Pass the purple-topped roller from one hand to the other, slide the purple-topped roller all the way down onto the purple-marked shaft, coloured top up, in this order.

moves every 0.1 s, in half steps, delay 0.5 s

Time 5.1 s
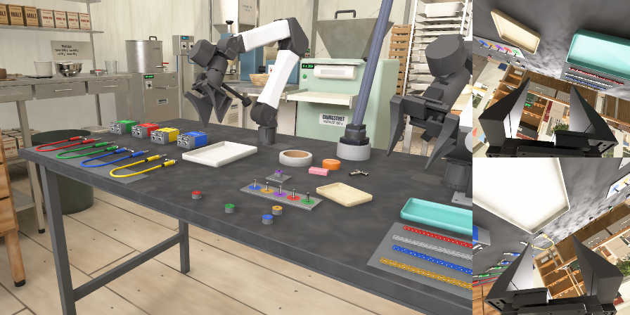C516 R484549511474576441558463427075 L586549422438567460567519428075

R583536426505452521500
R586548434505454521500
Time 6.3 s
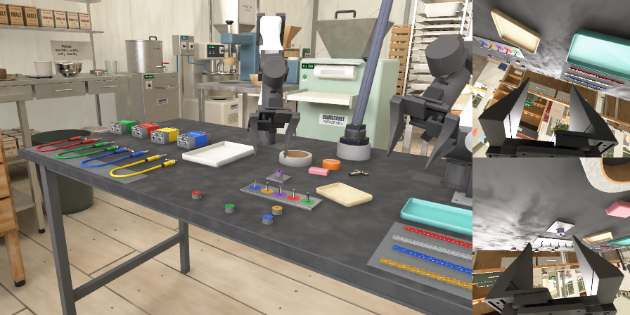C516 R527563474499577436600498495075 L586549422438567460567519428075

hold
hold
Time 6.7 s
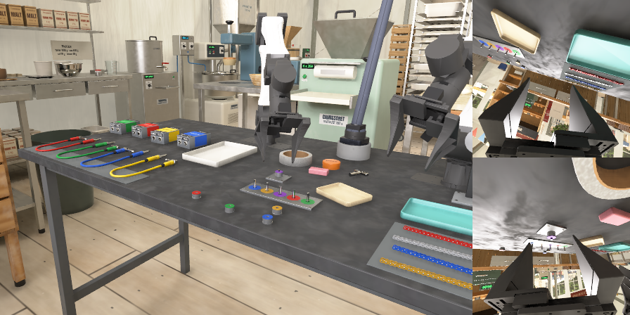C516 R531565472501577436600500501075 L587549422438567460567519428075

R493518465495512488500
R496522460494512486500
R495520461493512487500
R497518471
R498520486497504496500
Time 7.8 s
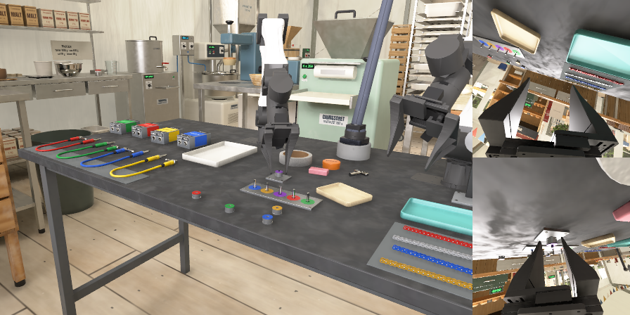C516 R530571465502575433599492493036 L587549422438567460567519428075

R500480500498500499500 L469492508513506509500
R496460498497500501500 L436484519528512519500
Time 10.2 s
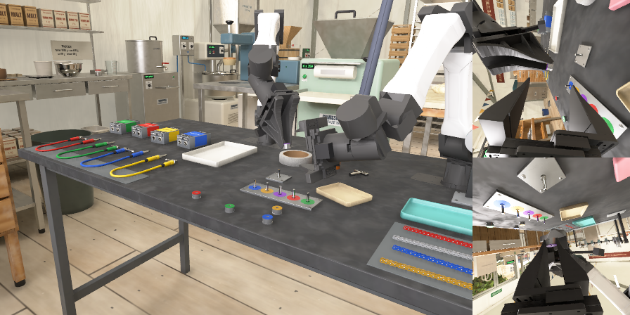C516 R532550456538557427591492541019 L537549448426523564512597479075

hold
L493504517502502501460
L488508532501502503460
L487510543501502503462
L488512541
L490514533
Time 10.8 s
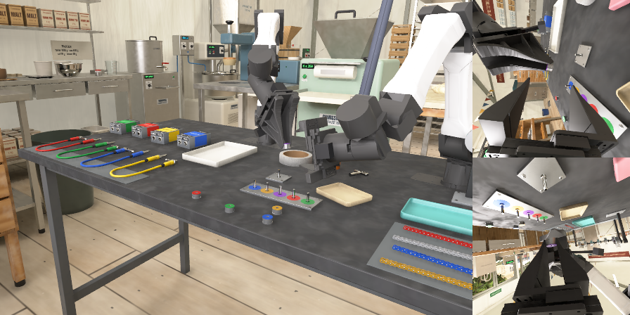C516 R532550456538557427591492541019 L537549448426523564512597479075

L492514525
L496514516
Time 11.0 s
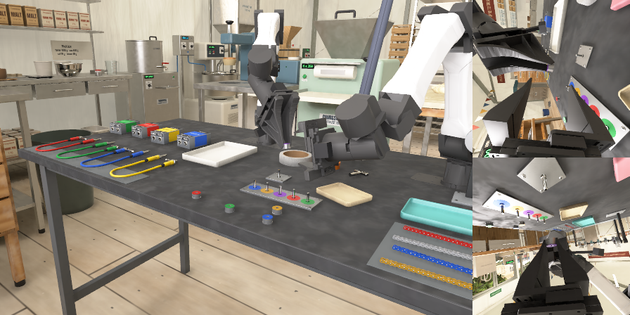C516 R532550456538557427591492541019 L536548449426522564510597479058

L498512508501500498500
L500510504
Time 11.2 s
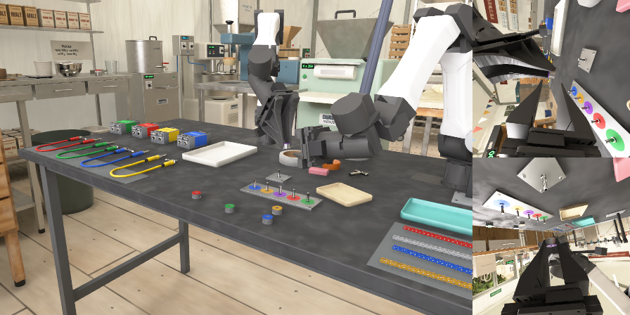C516 R532550456538557427591492541019 L535548453427521565508597478031

hold
L501510503502500496470
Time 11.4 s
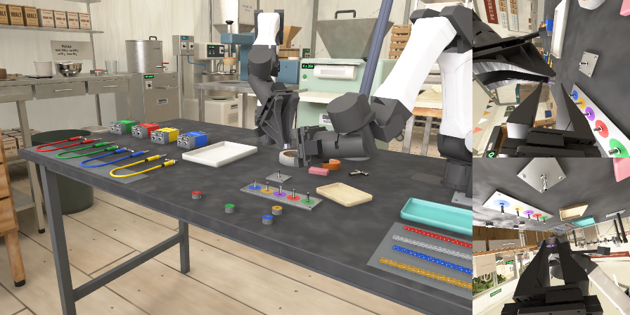C516 R532550456538557427591492541019 L534549456427521565508597479031

hold
hold
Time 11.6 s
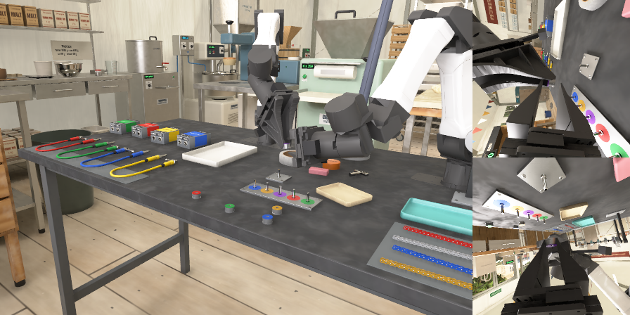C516 R532550456538557427591492541019 L533549457427521565508597479031

hold
hold
hold
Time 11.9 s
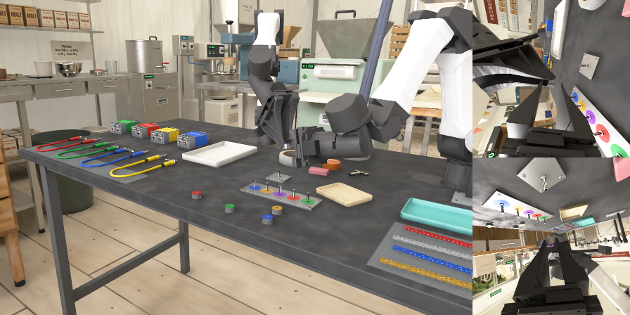C516 R532550456538557427591492541019 L533549457427520565508597478031

R499498497500498500521 L501504503501500498500
R497496505500500500500 L502498501500500500500
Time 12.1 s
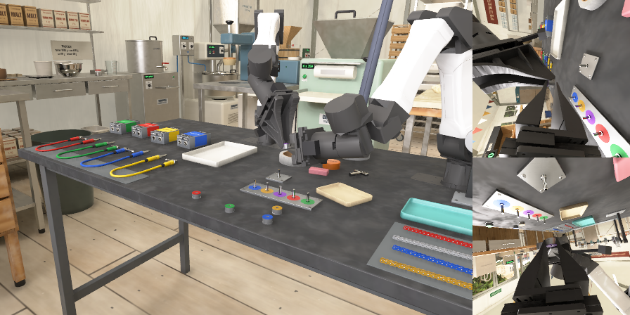C516 R532550456538557427591492541019 L533549457427520565508597479012

R489488526
R482482547502502501500
R481490553506512501500 L504504502499492493500
R487508547511524501500 L507508499498480486500
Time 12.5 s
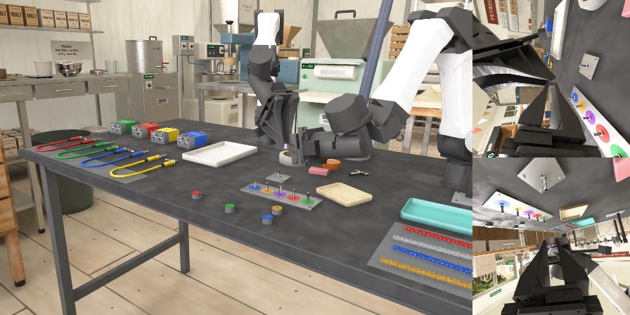C516 R532550456538557427591492541019 L533549457427520565508597479011

R487526529514532503500 L510514494498470478500
R488534519514534503500 L511516492495466475500
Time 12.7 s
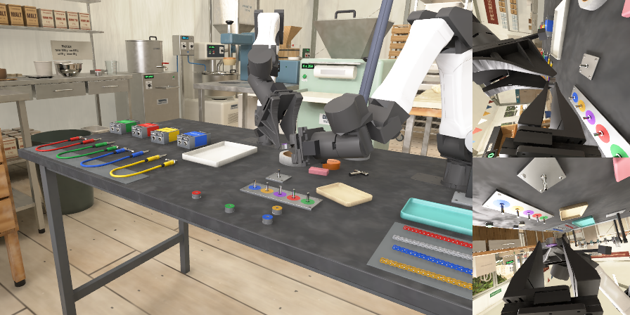C516 R532550456538557427591492541040 L533549457427520565508597479011

R492540512514530503500 L507518490494464472500
R493544510515528501500 L509520491495462470500
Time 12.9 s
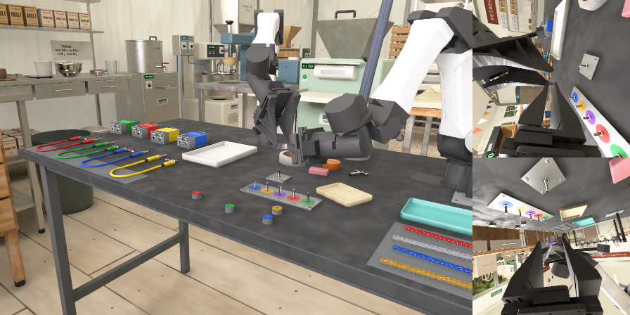C516 R530549459537557427591492540040 L533549457427520565508597479011

R494540508515524501500 L512522490497460471500
R495532504512520502500 L513524489497460471500
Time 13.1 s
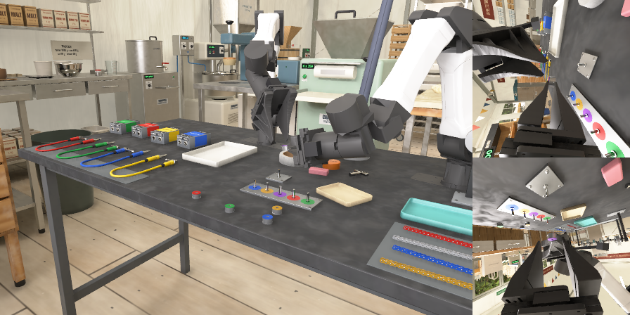C516 R529548463532559426594492534040 L533550456424524561513597478011

R498526508511516501500 L513524489495460470500
R500524509509512500500 L512522490494460472500
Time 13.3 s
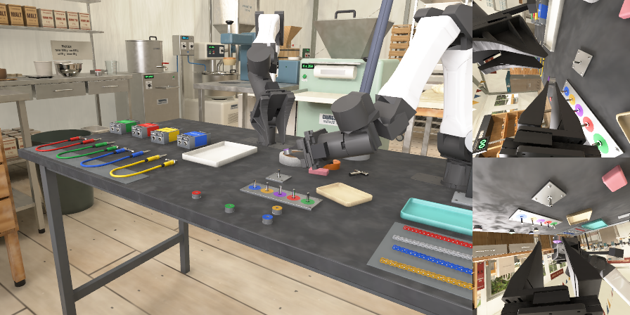C516 R527552465523563426597491523040 L534552455420531552523595479011

L508516488494464477500
R501516507 L504514488495468479500
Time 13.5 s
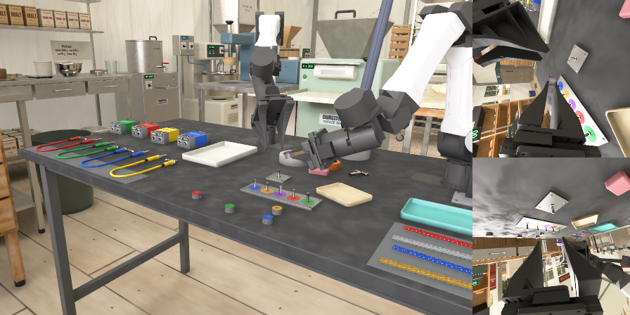C516 R526555466516567427599491514040 L534554454418539541534592481011

L503526490498470478500
R502512505 L501536494498474478500
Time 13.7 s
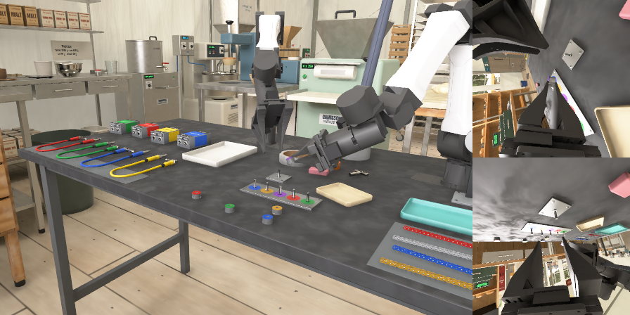C516 R526557466511569429599491507040 L535556453417547530544588485011

R501506503502502501500 L497538496498482486500
R500498500500502500500 L494542499500488491500
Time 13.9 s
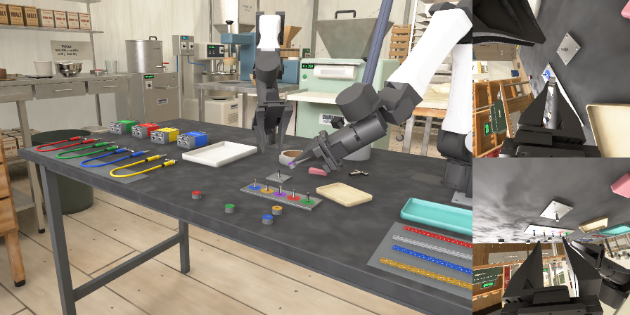C516 R526558466508571430600492502040 L536558452418555518554583489011

L494536499
R502498501500500500500 L495530502
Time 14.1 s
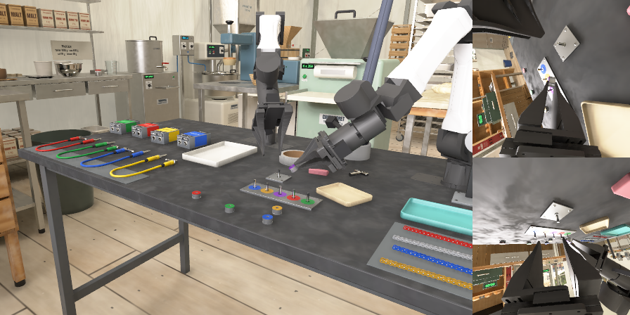C516 R525559466507571430600492502040 L536560450421561509560580494011

L499522502
hold
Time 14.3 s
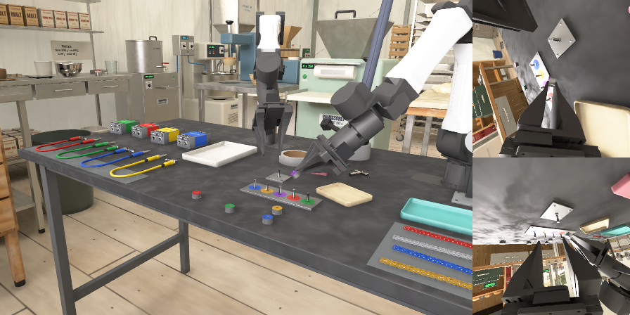C516 R526559466507571430600492502040 L537564450425566502566575499011

hold
hold
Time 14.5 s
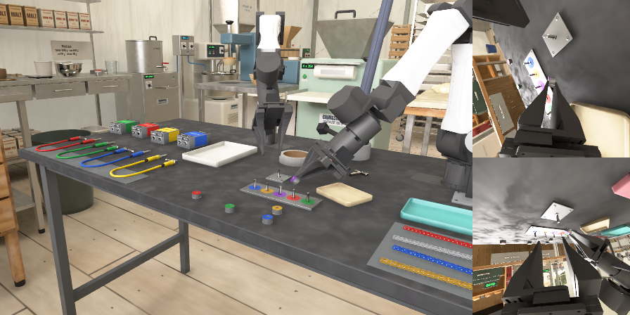C516 R525559466507571430600492501040 L537567449427569498569573501011

hold
hold
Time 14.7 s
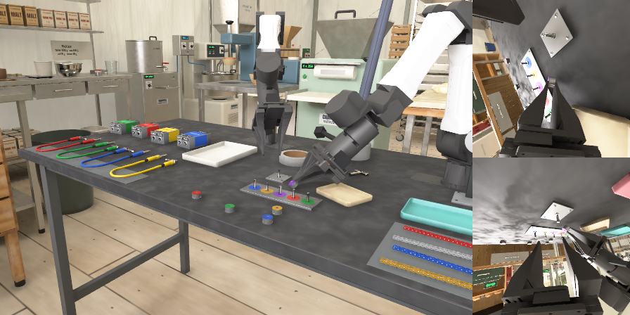C516 R525559466507571430600492501040 L536569449427569498569573502011

hold
L504506502501500498511
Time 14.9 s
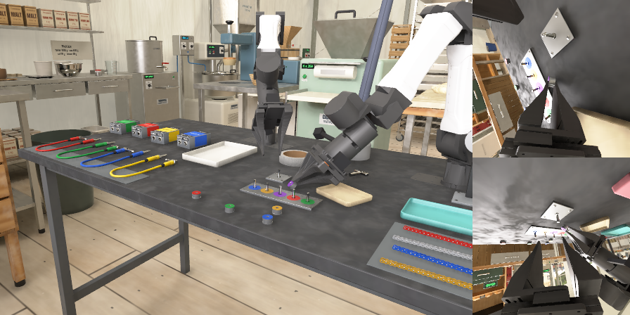C516 R525559466507571430600492501040 L535569449427568498568573501011

L504498500500502500500
L521492502494506499500
L539484502485516499500
L535474502465536498500
L517472502446554499506
L505488503436564494500
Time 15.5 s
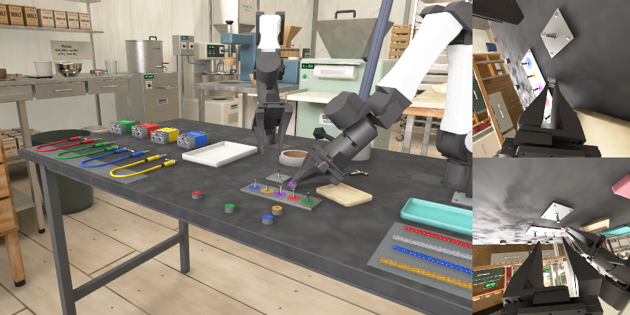C516 R525559466507571430600492501040 L535569449427568498568573501013

L501498503432568492505
L495500504432572492500
